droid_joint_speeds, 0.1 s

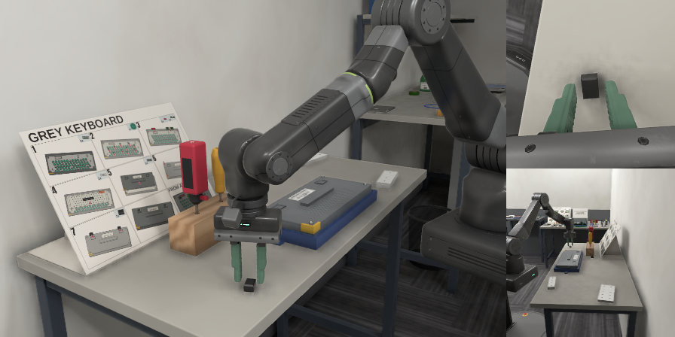R joints -82 56 61 0 62 132, 215 611 28, 0 0 -100, 77 64 0, 30. Torso joints 424. Base. Camera -374 1085 448, 74 -61 -28, -64 -77 -2

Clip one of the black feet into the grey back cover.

[0.00, 0.03, 0.01, 0.00, -0.04, 0.00, 0.73, 0.000, 0.000, 0.000, 0.00]
